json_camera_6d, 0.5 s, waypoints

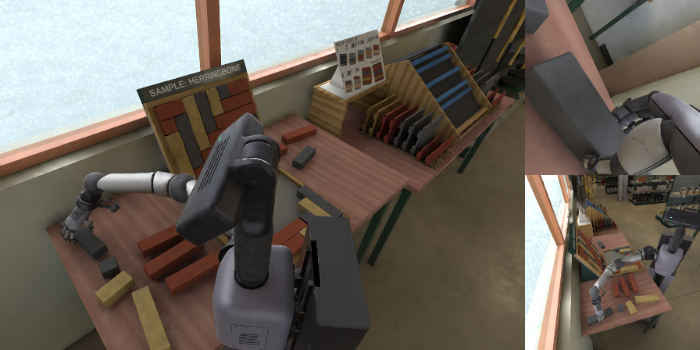R -606 202 1057, -18 67 72, -58 52 -63, 43, tips 14 12 105, 17 67 106, 3 67 106, -11 67 102. Base. Camera 1720, 6 -75 -66
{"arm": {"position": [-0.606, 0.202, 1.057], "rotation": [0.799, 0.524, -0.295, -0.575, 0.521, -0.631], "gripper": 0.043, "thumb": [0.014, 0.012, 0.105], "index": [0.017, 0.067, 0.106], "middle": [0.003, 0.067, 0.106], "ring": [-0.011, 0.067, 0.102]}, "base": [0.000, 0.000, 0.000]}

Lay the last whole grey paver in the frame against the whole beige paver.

{"arm": {"position": [-0.603, 0.157, 1.015], "rotation": [0.798, 0.528, -0.291, -0.575, 0.518, -0.633], "gripper": 0.028, "thumb": [0.015, 0.042, 0.096], "index": [0.017, 0.049, 0.102], "middle": [0.003, 0.057, 0.103], "ring": [-0.011, 0.064, 0.101]}, "base": [0.000, 0.000, 0.000]}
